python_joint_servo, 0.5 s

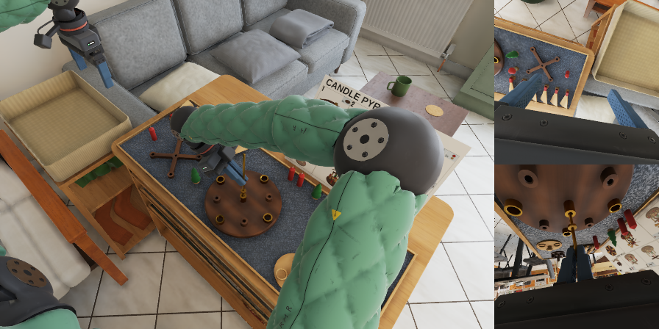R joints 125 -6 -118 101 -68 101 -14, 608 141 891, 17 -68 -71, 97 25 0, 5. L joints 16 113 3 115 118 -97 24, 519 571 1080, 0 0 -100, 0 100 0, 110. Torso joints 452. Camera 245 -160 1566, 48 38 -79, 63 -77 2
right.servo_j([2.183, -0.103, -2.055, 1.765, -1.179, 1.756, -0.241])
right.gripper.move(0.005)
left.servo_j([0.272, 1.975, 0.051, 2.014, 2.066, -1.689, 0.427])
left.gripper.move(0.110)
torso.move(0.452)

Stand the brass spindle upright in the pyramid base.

right.servo_j([2.168, -0.108, -2.063, 1.767, -1.189, 1.747, -0.230])
right.gripper.move(0.000)
